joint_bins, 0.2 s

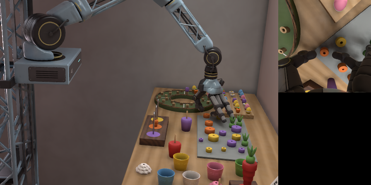R joints -32 60 -27 88 37 41 40, 777 187 30, -1 0 -100, 61 -79 -1, 45, tips 0 -36 157, 30 124 157, 0 33 160, -30 125 157. Torso joints 583. Base. Camera 415 -1494 636, 2 96 -29, 100 -1 3

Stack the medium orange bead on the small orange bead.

129 131 130 127 129 126 127 66 128 130 128 128 128 128 128 125 128 128 128 128 128 128 128 128
